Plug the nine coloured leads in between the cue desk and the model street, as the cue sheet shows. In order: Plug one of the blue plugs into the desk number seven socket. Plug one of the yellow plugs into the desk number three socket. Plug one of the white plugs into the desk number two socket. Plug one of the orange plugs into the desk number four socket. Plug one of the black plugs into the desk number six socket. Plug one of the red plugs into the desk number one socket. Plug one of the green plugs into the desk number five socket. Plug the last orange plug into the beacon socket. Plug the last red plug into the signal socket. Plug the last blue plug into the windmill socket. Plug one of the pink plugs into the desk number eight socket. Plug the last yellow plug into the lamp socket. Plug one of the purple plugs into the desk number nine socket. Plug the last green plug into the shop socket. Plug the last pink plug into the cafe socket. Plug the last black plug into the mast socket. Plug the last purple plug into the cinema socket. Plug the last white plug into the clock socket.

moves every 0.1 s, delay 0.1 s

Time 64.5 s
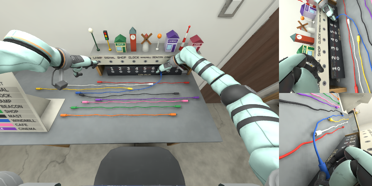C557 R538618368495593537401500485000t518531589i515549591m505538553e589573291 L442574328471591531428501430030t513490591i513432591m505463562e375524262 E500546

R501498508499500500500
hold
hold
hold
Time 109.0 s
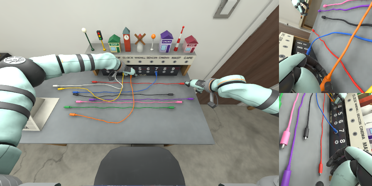C557 R576609327529591530428499570023t514515590i514564591m505537562e630557245 L487617360501593536400500502002t514473590i516453591m506462552e413550300 E500546

L501498502t501493497i501508495
Lt501495498i501506496
hold
hold
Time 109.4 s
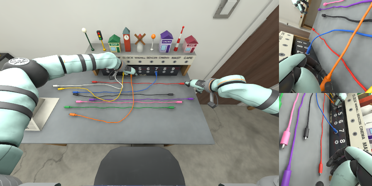C557 R576609327529591531428499570023t514515590i514564591m505537562e630557245 L487618361501593536400500502003t514473590i516453591m506462552e414551301 E500546

hold
hold
hold
hold
L501498501498500501500
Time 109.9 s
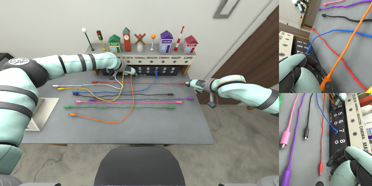C557 R576609327529591531428499570023t514515590i514564591m505537562e630557245 L487618361501593536400500502003t515473590i516453591m506462552e414551301 E500546

L502497503496500501500t501494498i501507496
L502497504
L500499505
hold
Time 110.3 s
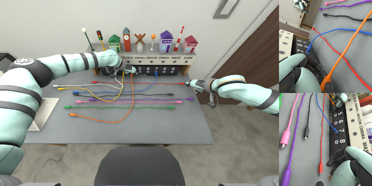C557 R576609327529591530428499570023t514515590i514564591m505537562e630557245 L488617363500595533400499502003t515474590i516453591m506462552e416552301 E500546

L498498502
Lt501491497i502509495
L498499501t501490496i502510494
L498499502t501488495i502512492
